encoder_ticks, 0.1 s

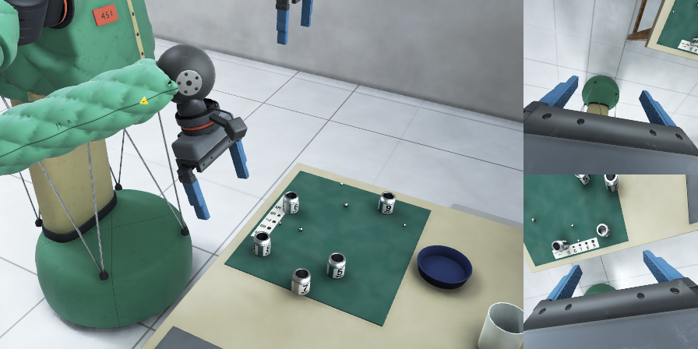R joints 62 69 -49 116 78 -94 45, 713 -425 116, 26 5 -96, -5 -100 -6, 110. L joints 89 28 -66 113 98 -111 86, 641 2 244, 0 0 -100, 0 -100 0, 110. Torso joints 519. Camera 1094 -1046 663, -36 73 -58, 89 46 2
2749,2828,1486,3373,2936,982,2564,110,3057,2364,1292,3332,3160,780,3029,110,519

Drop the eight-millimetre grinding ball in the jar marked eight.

2783,2802,1453,3368,2911,976,2570,110,3058,2364,1292,3331,3161,779,3029,110,518
